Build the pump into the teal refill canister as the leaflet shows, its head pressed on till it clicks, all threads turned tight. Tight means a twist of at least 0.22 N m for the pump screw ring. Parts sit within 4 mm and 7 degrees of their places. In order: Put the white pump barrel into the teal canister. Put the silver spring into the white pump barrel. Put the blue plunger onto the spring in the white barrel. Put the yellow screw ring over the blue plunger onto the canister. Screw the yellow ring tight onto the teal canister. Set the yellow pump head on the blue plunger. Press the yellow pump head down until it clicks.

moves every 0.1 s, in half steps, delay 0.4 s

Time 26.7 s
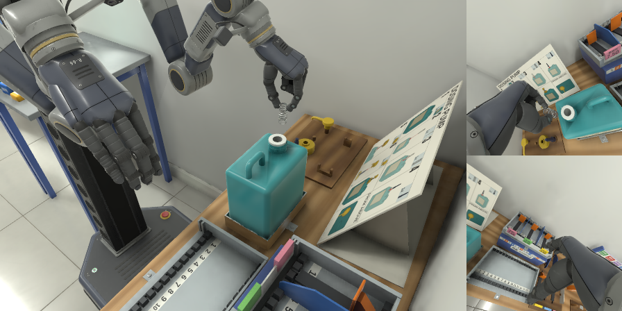C541 R458576339500600500574500432096t515488623i521606624m504606625r487607622l472604602e422591387 L518603401500600501411500546004t515467624i516440624m507455563r490457556l478458551e463608455

hold
Lt502488496
hold
hold
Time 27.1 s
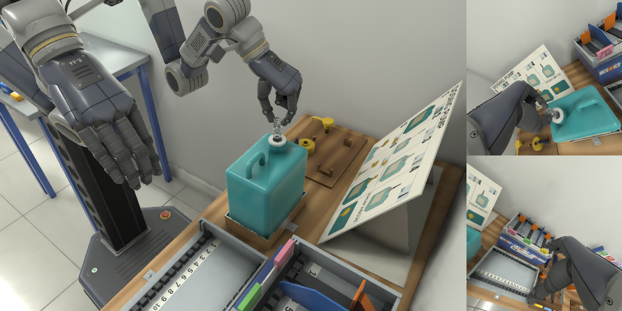C541 R458576339500600500574500432096t515488623i521606624m504606625r487607622l472604602e422591387 L517607399500600501411500546004t515467624i516440624m507455563r490457556l478458551e461610457

L498498502
hold
L498498502
hold
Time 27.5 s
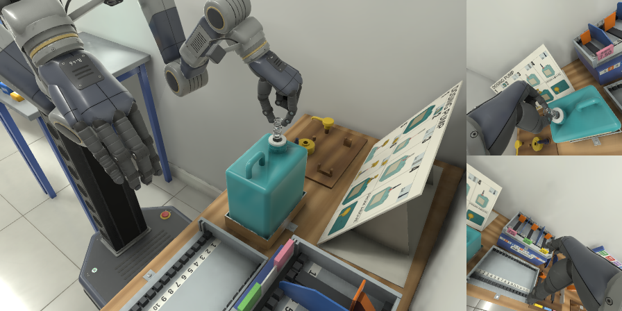C541 R458576339500600500574500432096t515488623i521606624m504606625r487607622l472604602e422591387 L517607399500600501411500546004t516467623i516440624m507455563r490457556l478458551e461610457

hold
L498502500
L500506500
L500510500
L498510500
L498510502
L498510502
